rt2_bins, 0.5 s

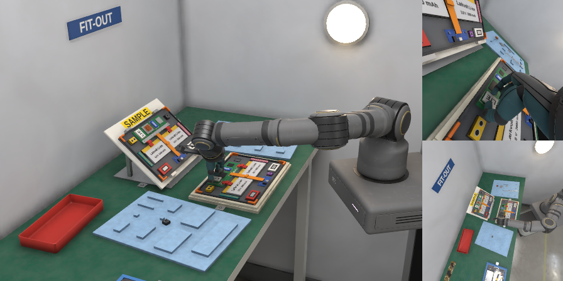R 515 -104 26, 6 -4 -100, -56 -83 0, 10, tips 14 23 91, 15 53 92, 6 37 53. Base. Camera 716 1253 764, -13 -90 -41, -99 15 -3

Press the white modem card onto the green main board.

0 128 127 128 128 128 126 255 128 128 128 128 128 128 128 128 128 128 128 128
